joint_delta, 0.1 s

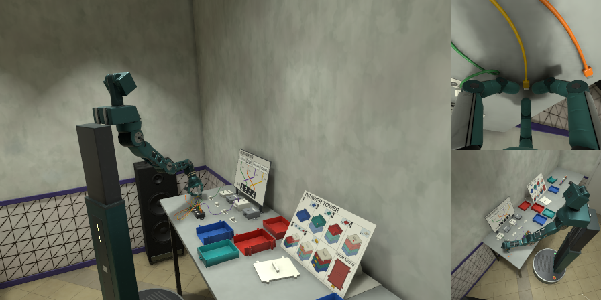R joints -17 41 42 -32 -95 -46, 602 94 9, 27 4 -96, 35 93 14, 24, tips 0 -21 136, 17 10 136, -18 10 137. Torso joints 706. Base. Camera -775 -1511 825, 71 67 -23, 68 -73 -6

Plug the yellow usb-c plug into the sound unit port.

R499507470501520514501t500500500i500500500m500500500 B500500500
